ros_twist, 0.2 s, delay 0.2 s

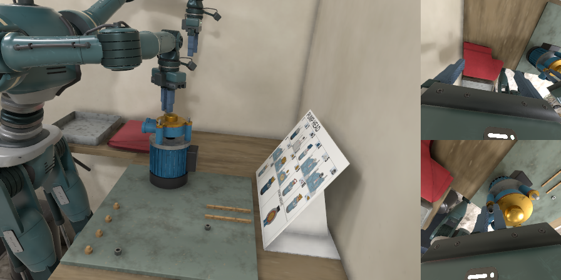R 405 89 247, -1 -1 -100, 82 -58 0, 13. L 440 373 396, 0 0 -100, 0 -100 0, 110. Base. Camera 602 -899 553, -5 93 -38, 99 8 8

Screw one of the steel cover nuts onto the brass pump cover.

right_twist: {linear: {x: 0.000, y: 0.000, z: 0.000}, angular: {x: 0.00, y: 0.00, z: -0.50}}
right_gripper: {position: 0.008}
left_twist: {linear: {x: 0.000, y: 0.000, z: 0.000}, angular: {x: 0.00, y: 0.00, z: 0.00}}
left_gripper: {position: 0.110}
cmd_vel: {linear: {x: 0.000, y: 0.000}, angular: {z: 0.00}}
